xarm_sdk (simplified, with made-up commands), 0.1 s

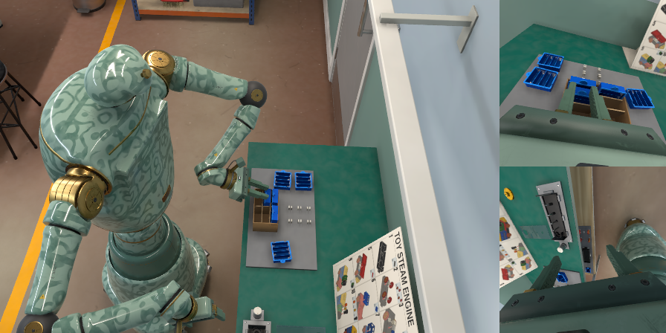R 405 -341 961, 27 22 -94, -88 -34 -33, 85. L 432 150 895, 86 22 -45, 24 -97 -1, 26. Base. Camera 641 -751 2234, -17 59 -79, 96 29 1
right.set_servo_cartesian([404.6, -340.8, 960.9, -160.4, 5.6, -67.0])
right.set_gripper_position(657)
left.set_servo_cartesian([432.3, 149.8, 894.7, -179.2, -63.1, 13.4])
left.set_gripper_position(203)
base.move(0.0, 0.0, 0.0)

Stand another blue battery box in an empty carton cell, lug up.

left.set_servo_cartesian([431.2, 149.2, 897.3, -179.2, -63.1, 13.4])
base.move(0.2, -0.1, 0.0)
